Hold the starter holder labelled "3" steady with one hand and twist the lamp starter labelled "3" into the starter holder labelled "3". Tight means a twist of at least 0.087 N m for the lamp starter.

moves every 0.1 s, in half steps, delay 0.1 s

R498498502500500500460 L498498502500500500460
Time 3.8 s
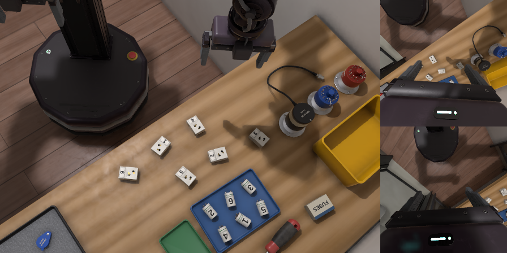C571 R429666363500600500600500499110e358566383 L536668343500600500600500499110e529582417

R509500493501512494460 L501502496490502498460
R528504478502530486460 L504510484478508497460
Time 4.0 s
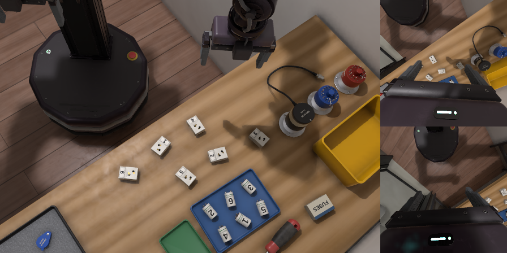C571 R430666362502600500600498495104e358567382 L536668343500600497600500498110e530583419

R554508466508550477460 L506518473464510494500
R580512454511566471460 L510524461455510491460
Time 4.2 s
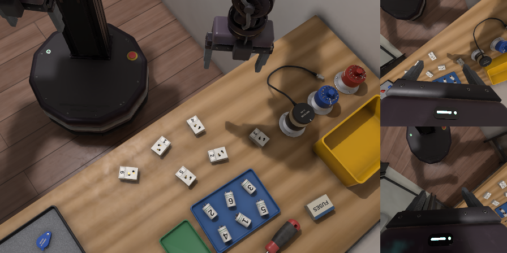C571 R434667360507600501598493483083e357568380 L537670341501599489600498495093e531585421

R591514447515572468460 L511528453449506490460
R591514445517574466500 L512528449445502489462e515544559
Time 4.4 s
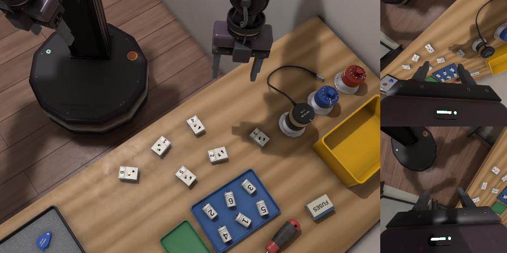C571 R446669352522597503585482450061e358577369 L539674334505594466599492493057e536595432

R584510444521574467500 L511528443443494489500e507532544
R576506441523572467500 L513528441443484489500
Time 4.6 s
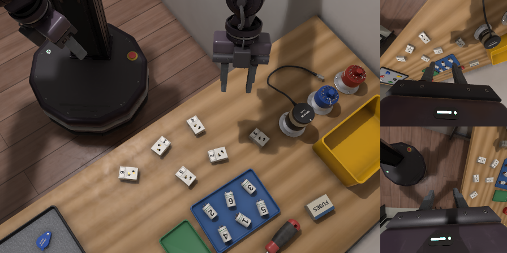C571 R454670348532595503570479432040e359580366 L540676329508587451599488495036e537597435

R570504438527572468500 L516532436447474490500
R569504436532572466500 L519536430450464494500
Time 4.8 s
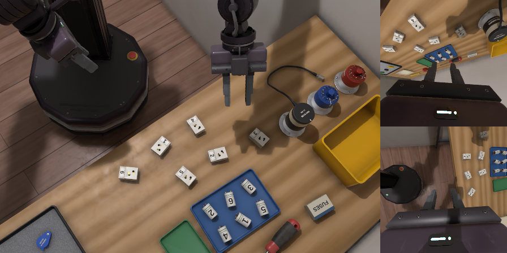C571 R464671339546589501540481410036e359592358 L542681320518571432598484509034e539603437

R563502433533570467500 L521542428462454500500
R559498432536568465500 L523544429475446506500
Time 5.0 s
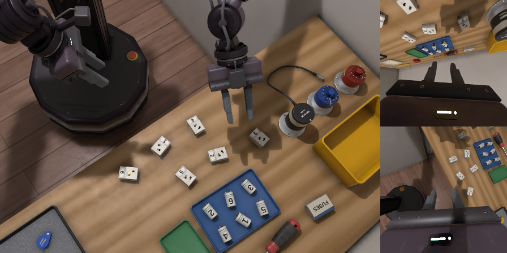C571 R471672331557582499512490401036e359600353 L544686312530561426595487528034e543611431

R553496433540564464500 L523544433488446514500
R547496434542562464500 L519542442501452520500
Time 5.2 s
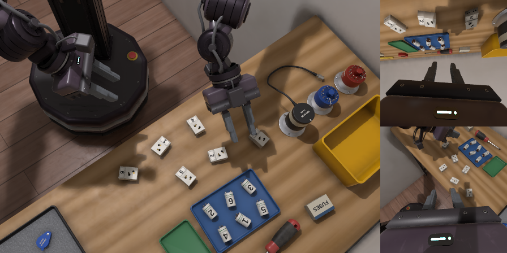C571 R478672324567575496487506401036e359608350 L547691304541559430588494547034e546624421

R542494436544562464500 L514540452512460524500
R538494439547558461500 L512540459522466528500
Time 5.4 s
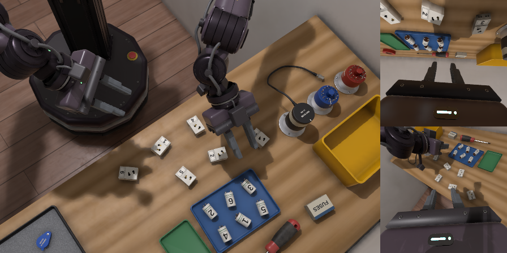C571 R483671316574566491466526410036e359617348 L549695298546565440580500560034e546636411

R532496440549554459500 L509540467530474529500
R521496441551552459500 L504538474532484531500
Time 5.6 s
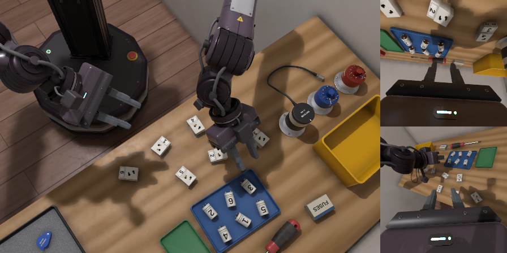C571 R487671309581557487454548425036e359626347 L550700294543576452573501568034e542645400

R516494446553548458500 L503534482532492529500
R514494450553544456500 L502530488530498527500
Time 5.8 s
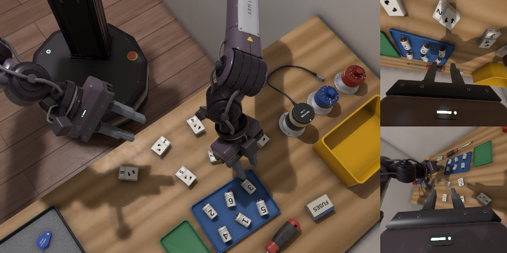C571 R489671302587547481451569447036e359635347 L551704291535586463571501571034e538649391

R515496458547536461500 L499524494525500520500
R517498470535524469500 L498520498516500513500
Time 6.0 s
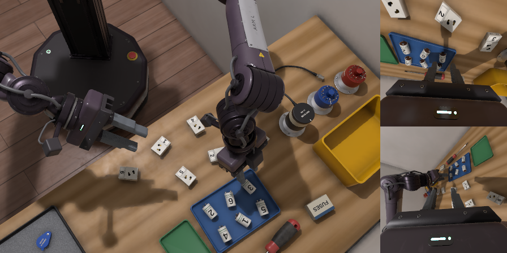C571 R491671297590537477457585469036e360644348 L551707290527592472571500570034e534650383

R513498484521514481500 L498512502507500507500
R505496497 L497504504502500502500
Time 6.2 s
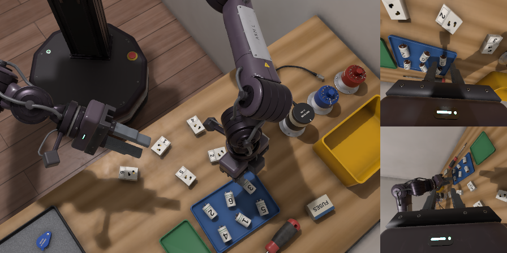C571 R492671295591532475462590479036e362648348 L551709290524594475571500570034e532650381

hold
hold
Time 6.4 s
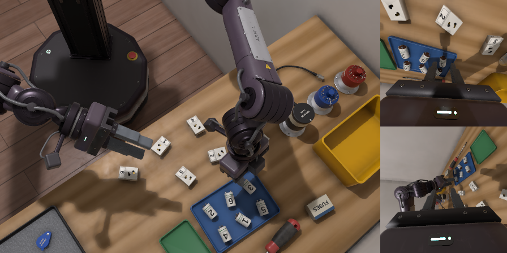C571 R493671295591532474463591480036e362648348 L551710290524594475571500570034e532650381

R498498502
hold
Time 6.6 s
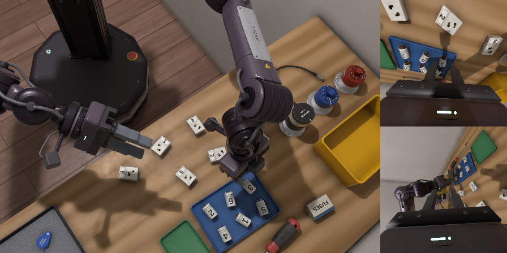C571 R493671294591532474463590480036e362648348 L551709290524594475571500570034e532650381

hold
L497494506
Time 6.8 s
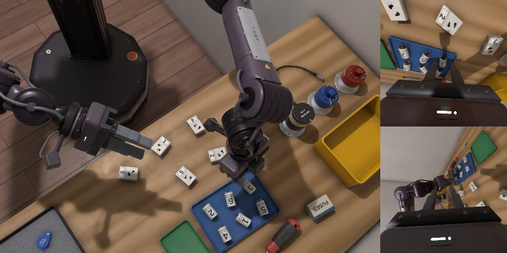C571 R493671294591532474463590479036e362648348 L551710290524594475571500570034e532650381

L497494506
hold
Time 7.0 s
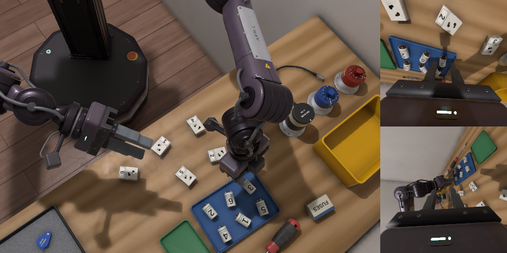C571 R493671295591532474463590479036e362648348 L551709290524594475571500570034e532650381

hold
L503510494
L506524489502502500500
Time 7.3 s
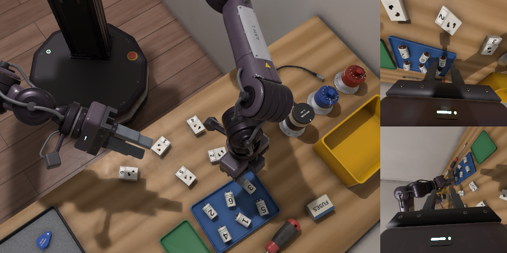C571 R493671295591532474463590479036e362648348 L551709290524594475571500570034e532650380

L503530492
L500528498
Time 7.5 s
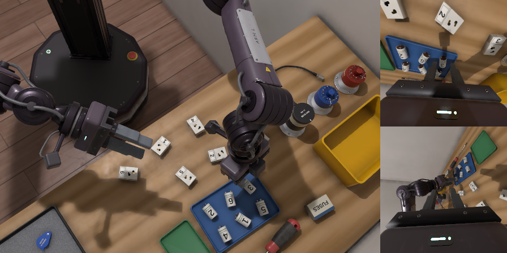C571 R493671295591532474463590479036e362648348 L552712289524594476571500570034e531651379

L499528504
L497526504498498500466
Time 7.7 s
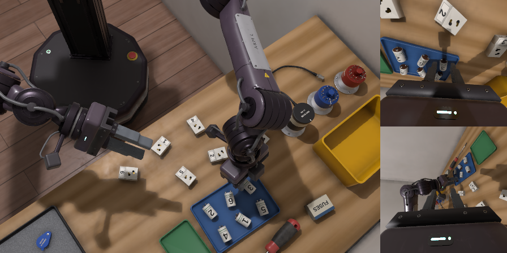C571 R493671294591532474463590479036e362648348 L552716288524594476572500570034e530652379

L497518504
hold
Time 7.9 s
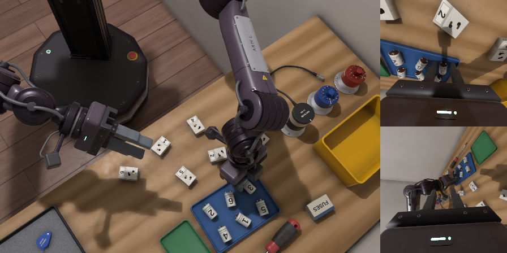C571 R493671295591532474463590479036e362648348 L552720288524594476571500570034e530653379

hold
L497498504
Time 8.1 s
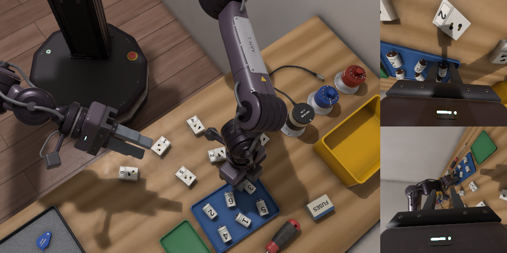C571 R493671294591532474463590479036e362648348 L552720288524594476571500570020e530653379

hold
hold
